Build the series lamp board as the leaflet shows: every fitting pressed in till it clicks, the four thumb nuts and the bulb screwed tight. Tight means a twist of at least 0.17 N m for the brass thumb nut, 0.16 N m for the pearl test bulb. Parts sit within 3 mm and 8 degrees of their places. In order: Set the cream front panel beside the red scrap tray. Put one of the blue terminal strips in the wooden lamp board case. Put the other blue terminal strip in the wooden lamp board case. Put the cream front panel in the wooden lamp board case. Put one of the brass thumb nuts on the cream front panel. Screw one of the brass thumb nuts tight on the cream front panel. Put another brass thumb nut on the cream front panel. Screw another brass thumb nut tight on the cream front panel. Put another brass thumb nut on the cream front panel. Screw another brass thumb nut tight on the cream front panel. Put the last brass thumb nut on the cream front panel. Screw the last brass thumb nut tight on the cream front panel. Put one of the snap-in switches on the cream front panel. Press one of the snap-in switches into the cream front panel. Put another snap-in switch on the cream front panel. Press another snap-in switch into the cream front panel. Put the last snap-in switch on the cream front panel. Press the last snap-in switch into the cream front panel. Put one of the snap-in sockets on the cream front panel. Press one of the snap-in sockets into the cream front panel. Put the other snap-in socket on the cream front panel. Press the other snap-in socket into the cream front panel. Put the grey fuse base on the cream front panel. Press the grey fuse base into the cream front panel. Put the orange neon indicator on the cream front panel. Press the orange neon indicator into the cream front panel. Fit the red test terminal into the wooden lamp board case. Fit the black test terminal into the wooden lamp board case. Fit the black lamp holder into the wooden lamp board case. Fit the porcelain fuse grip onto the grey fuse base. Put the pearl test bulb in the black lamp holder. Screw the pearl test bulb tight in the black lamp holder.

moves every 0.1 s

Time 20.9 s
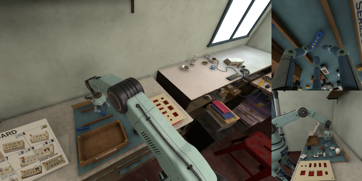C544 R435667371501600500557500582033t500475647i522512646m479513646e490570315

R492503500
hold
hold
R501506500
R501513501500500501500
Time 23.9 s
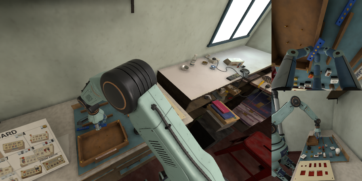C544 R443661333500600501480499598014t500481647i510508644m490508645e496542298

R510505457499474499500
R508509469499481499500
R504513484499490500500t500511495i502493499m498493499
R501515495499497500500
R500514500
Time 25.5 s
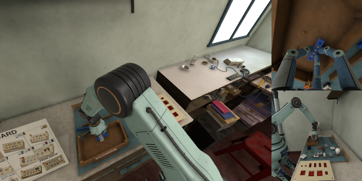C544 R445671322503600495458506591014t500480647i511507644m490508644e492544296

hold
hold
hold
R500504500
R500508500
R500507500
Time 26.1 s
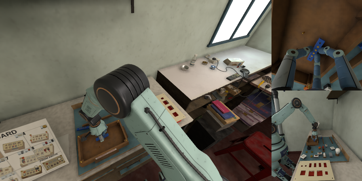C544 R445673322503600495458506591014t500480647i511507644m490508644e491546297

R500505500
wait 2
Rt500506498i501497500m499497500
Rt500500501i499500500m501500500
Rt500498500i502501500m498501500
Rt500496500i504501500m496501500
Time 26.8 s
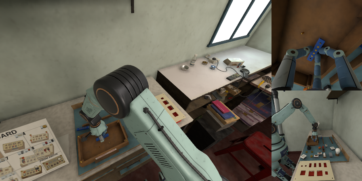C544 R445674323503600495458506591016t500480647i511509644m490509644e491546297

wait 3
Rt500497501
hold
hold
R500499500t500496501
R500496500
R500492500t500499501i501501501m499501501
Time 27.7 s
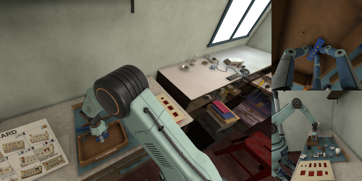C544 R445674323503600495458506591023t500475647i514509644m486509644e491546297

R501488499t500502500i503501502m497501502
R500489499i504502502m496501502
Ri504501501m496501501
Ri503501501m497501501
hold
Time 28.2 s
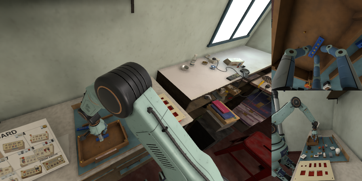C544 R445670322503600495458506591028t500477647i519511646m482511646e493543296

hold
R496489502500491500500t500498500i502501500m497501500
R491479503500480501500
R484479505499467502500i502501500
R478486506499456502500
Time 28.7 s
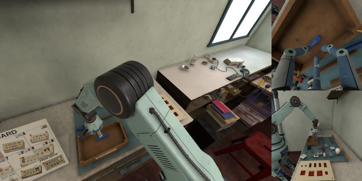C544 R440662324503600495427505569033t500475647i521512647m479512646e493542294

R475492507499451502500
R475496507500450503500
R475498508500449503500
R476500508500450502500
R476502507500451502500
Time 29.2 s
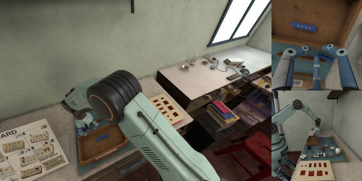C544 R426661328502600497402502481033t500475647i521512647m479512647e487548295

R476503507500450502500
R475504507500449502500
R475505507500449502500
R476506507501450502500
R476507507501451502500
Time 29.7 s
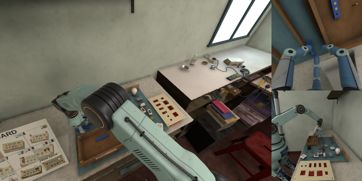C544 R413663332501600499459499409033t500475647i521512647m479512647e480560296

R477509507501453502500
R479510506501457501500
R484509505501467501500
R489509503501478501500
R495506502500488501500
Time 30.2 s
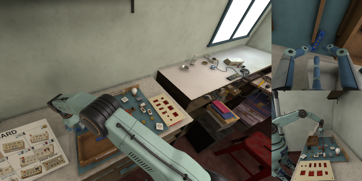C544 R404668335501600500520500402033t500475647i521512647m479512647e474572297

hold
hold
hold
R500506500
R501512500501501499500
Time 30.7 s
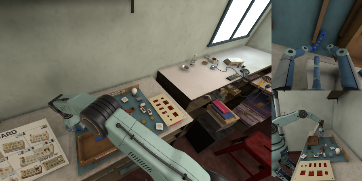C544 R404670335500600500522500402033t500475647i521512647m479512647e474573297

R501515500
R500514500
R500512500
R500508500
hold
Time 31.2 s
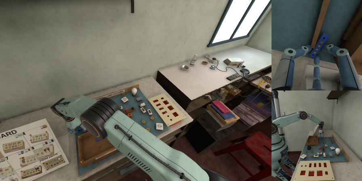C544 R404676335501600501521500402033t500475647i521512647m479512646e472577297

hold
Rt500506500i496498500m504498500
hold
Rt500506500i496498500m504498500
Rt500506500i496497500m504498500
Ri496497500m504497500
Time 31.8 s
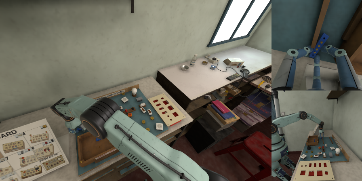C544 R404676335501600501521501402024t500480648i517510647m483510647e472577297

Rt500503498i498499499m501499499
Rt500506497i495497497m505496497
Rt500510495i491494495m508494495
R500499499t500511495i491493495m509494495
R500489499i492494496m508494496
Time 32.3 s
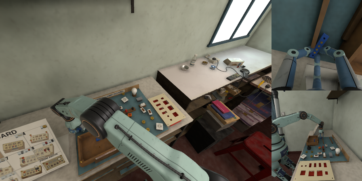C544 R404676335501600501521500402016t500482647i511509645m488509644e472577297

R501477499i495494497m505494498
R510469494500498500500i496494497m503495498
R521468487500497500500t500510496m503495497
R535475478499495500500
R547486470499493500500
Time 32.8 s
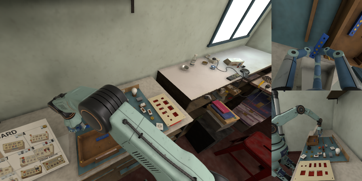C544 R413662329500600501526501403013t500482647i509509644m491509643e480557294

R553496467500492500500
R554502466500492499500
R553508466499492499500
R548511469499493499500
R538513476499494499500
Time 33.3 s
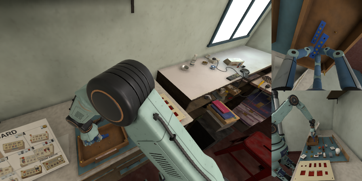C544 R441664311500600501539501408013t500482647i509509644m491509643e494537287

R526514483499496499500
R513513492
R504510498
R501506500
hold
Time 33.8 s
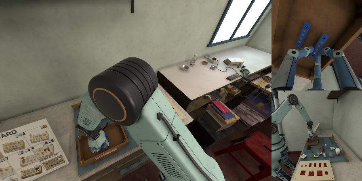C544 R449669307500600500543500410013t500482647i509509644m491509643e494536287

hold
hold
R499500501500499500500
R499501502
R500502501
R500504501
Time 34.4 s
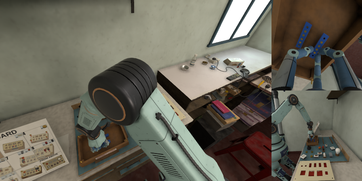C544 R448670307500600500543500410013t500482647i509509644m491509643e494537288

R500505500
R500504500
R500502500
hold
hold
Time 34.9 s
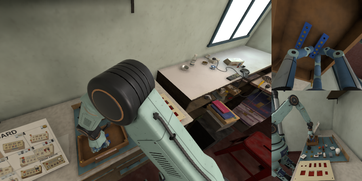C544 R448672307500600500543500410013t500482647i509509644m491509643e493538288

R500504500
R500507500
R500507500
R500505500
hold
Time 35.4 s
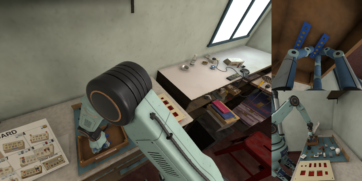C544 R448674307500600500543500410013t500482647i509509644m491509643e492539289

hold
Rt500505498i498497499m502497499
Rt500499500i499500500m501500500
Rt500498500i502501500m498501500
Rt500496500i504501500m496501500
hold
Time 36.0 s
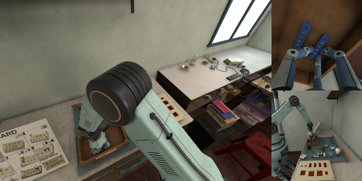C544 R448674307500600500543500410017t500481646i510511644m489511644e492539289

hold
Rt500496501
hold
hold
Rt500496502m501500500
R500499501t500496502
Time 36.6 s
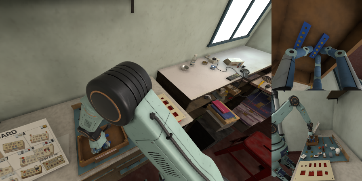C544 R448674307500600500543500410020t500479646i512511644m487511644e492539289

R500496501t500495502
R500492500
R500488500t500501500
R500489500t500502499i503500501m497500501
Ri505500502m495500502
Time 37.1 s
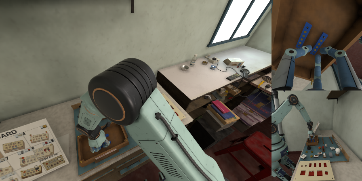C544 R448670307500600500543500410023t500476647i513511644m487511644e494537288

Ri505500502m494500502
Ri504500502
Ri503500501m497500501
R500496500t500488500i512506500m488506501
R500488500t500477500i522512500m478512501
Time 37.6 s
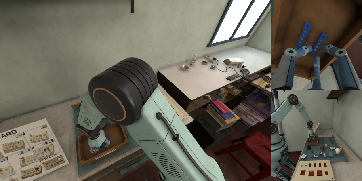C544 R448669307500600500543500410033t500474647i521512647m479512646e495536288

R505482503500506500500t500467500i530517500m471517500
R514480508500517500500t500464500i533519500m467519500
R522482513500527500500t500463499i534519499m466519499
R527487516500533500500t500477500
R529492518500535500500
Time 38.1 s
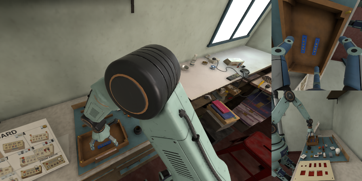C544 R457660312500600500508500400141t500421647i568539647m432539647e504529287

R529495518500535499500t500497499
R529496518500536499500t500498499
R529497517500536499500t500499499
R529498518500536500500
R529499518500536500500
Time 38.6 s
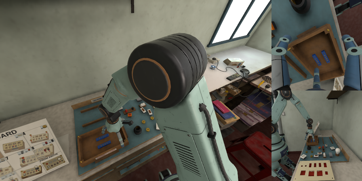C544 R473658322500600500443500418142t500418646i571541646m429540646e513526290

R529499518500535499500
R529500517500535499500
R529501517500536499500
R529501517500535500500
R528501518500535500500
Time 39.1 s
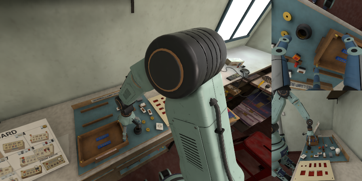C544 R489658331500600499404499473142t500418646i571541646m429540646e520525293

R528501518500535499500
R529501518500536499500
R530501517501536499500
R529501517501535499500
R528502517500535500500
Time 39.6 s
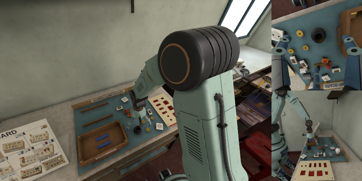C544 R505658341500600500408500539142t500418646i571541646m429540646e527525297

R529503518500536500500
R530503518500536499500
R529502518500536499500
R528502517500535500500
R529503517501535500500
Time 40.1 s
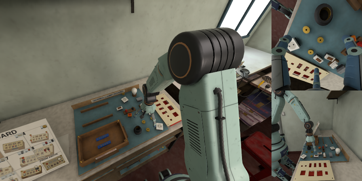C544 R521660351500600499455501589142t500418646i571541646m429540646e533527302

R529504518501535499500
R529504518500535499500
R529503518500535500500
R529504517500536500500
R529504517500535499500
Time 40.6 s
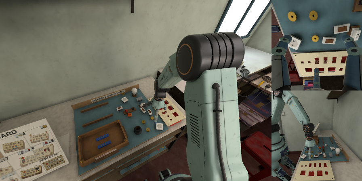C544 R537662360499600499521501598142t500418646i571540646m429540646e540531308

R529504518500535499500
R529505517500536499500
R529506517501536500500
R529506518501536500500
R526507516500532499500
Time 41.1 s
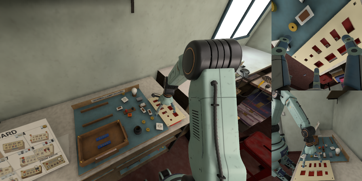C544 R553665370499600499578501562142t500418646i571540646m429540646e547536315

R520508512500524499500
R513506508501516500500
R505503503
hold
R500500500500500499500
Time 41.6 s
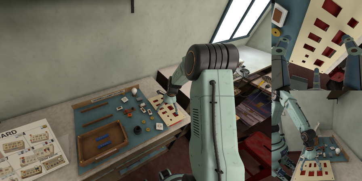C544 R559667374500600500592501540142t500418646i571540646m429540646e550539318

hold
hold
hold
R499506500
R498512500
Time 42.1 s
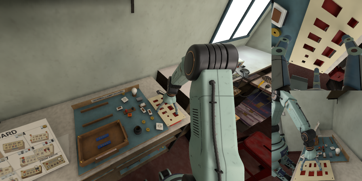C544 R559668374500600500592500540142t500418646i571540646m429540646e550540319

R499515500
R500515499
R500511500
R499507500
hold
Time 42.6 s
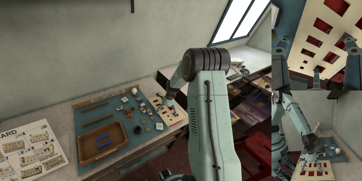C544 R558675374500600500592500540142t500418646i571540646m429540646e550544322

R500501500
hold
hold
Rt500505500i494497500m506497500
Rt500513500i489494500m511494500
Rt500512500i489494500m510495500
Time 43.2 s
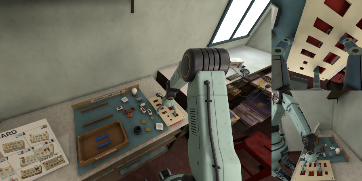C544 R558675374500600500592500540131t500426646i563537647m437537647e550544322

Rt500508500i490495500m510495500
Rt500511504i485490504m515490504
Rt500527505i467478502m533478502
R500499500t500541502i455469496m544470496
R500496500t500543500i463470494m537471494
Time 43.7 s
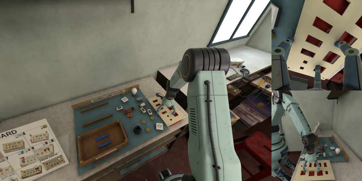C544 R558675374500600500592500540113t500425647i549533649m450534649e550544322

R498492499500499501500t500549496i466469490m536468490
R488485493500494501500t500548496i467468490m535467490
R477480486500490500500t500545497i467467490m534466490
R467480481500486499500t500544499i469467492m532466492
R461484478500483500500t500540501i476471495m524470495
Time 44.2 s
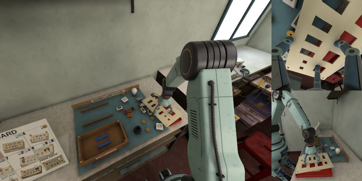C544 R547666367500600500583500556113t500424645i549531649m451532649e545537315

R459488477500482500500t500535502i485476497m515475497
R459490476500482500500t500529503i493480499m507479499
R459491476500482501500t500526503i499483499m502481499
R458492476499482501500t500524503i501486499m500485499
R458493476499482500500t500524504i501487499m500486499
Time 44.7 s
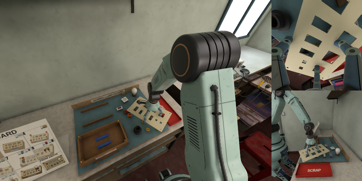C544 R524661354501600500559500581115t500422645i550531648m448531648e535529305

R458493476500482500500
R458493476500482501500
R458495476499482501500i501488500m500487500
R458495476499482501500t500526504i500486500m501485500
R458495476500482501500t500527504i499485500m502484500
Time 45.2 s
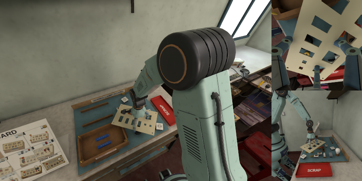C544 R501658341501600500528500596115t500422645i551531648m448531648e526526297

R458495476500482501500t500528503i498483499m504482499
R459496476499482500500t500530503i497482499m505481499
R458496476499482500500
R458497476500482501500i498483499m503482499
R458498476500482501500t500528504i499485500m502483500
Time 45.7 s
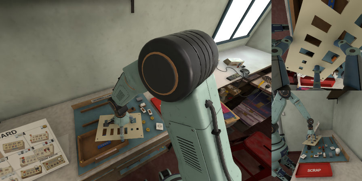C544 R478657328501600500494500600115t500422645i550530648m449531648e517525292

R458498476499482501500i499486500m501484500
R458499476499482501500t500527504i500487500m501485500
R459500477500482501500t500529504i498484499m503483500
R466502480500485501500t500531503i497482499m505481499
R474504485500489501500t500532503m505480499
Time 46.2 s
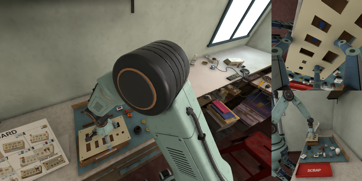C544 R458657316501600500463500593115t500422645i551530648m449531648e506528288

R485506492499494501500m505481499
R496507498t500531503m504482499
R500504500i498484499
Rt500530503m503483499
hold
Rt500528504i499486500m502484500
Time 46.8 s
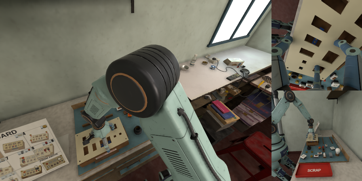C544 R455659315500600500460501592115t500422645i551530648m449531648e503531288

R500500500t500527504i500487500m501486500
R500503501t500526504i501488500m500487500
R500506501t500527504i500487500m501485500
R500506501501501501500t500529504i498485500m503483500
R499504500t500530503i498484499m504482499
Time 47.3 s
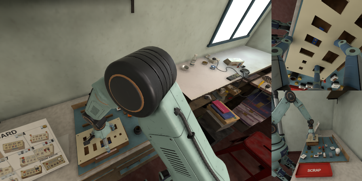C544 R455662315500600500461500592115t500422645i551530648m449531648e502532289

R500504499500500500500t500531503i497483499
R500504500m504481500
Ri498484499m503482499
R500500500t500529504i499485500m502484500
hold
Rt500528504i499486500m502485500
R500500500t500529503i498485499m503483499
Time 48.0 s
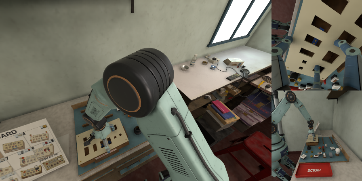C544 R455663315500600500461500592115t500422645i551530648m449531648e501532289

R500503500t500531503i497483499m504482499
R500506500
R500506500t500530504i498484500m503483500
R500506500t500529504i499486500m502484500
Rt500527504m501485500
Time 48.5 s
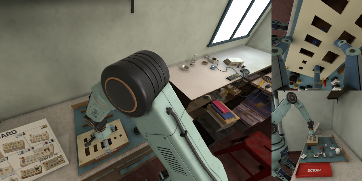C544 R455666315500600500461500592115t500422645i551530648m449531648e500534290

Rt500528504m502484500
Rt500529503i498484499m503483499
Rt500530503
R501501500t500523504i496492500m506490500
Rt500508502i500496500m501496500
R500501500t500499500i501500500m498500500
Rt500496500i503501501m496501501
Rt500495500i505502501m495502501
Rt500494500i518509499m482508499
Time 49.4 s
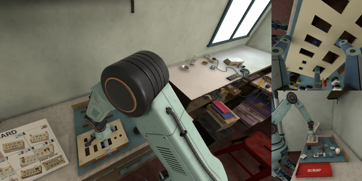C544 R455667315500600500461500592126t500417645i555534649m444534648e500534290

Rt500497500i517508498m483508498
Rt500501501m488505498
hold
Rt500503502m499500500
Rt500502501
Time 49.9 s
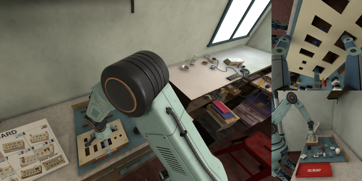C544 R455667315500600500460500592142t500417646i570541647m429541647e500534290

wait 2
R500499500
hold
R500496500
R500492500
R500488500
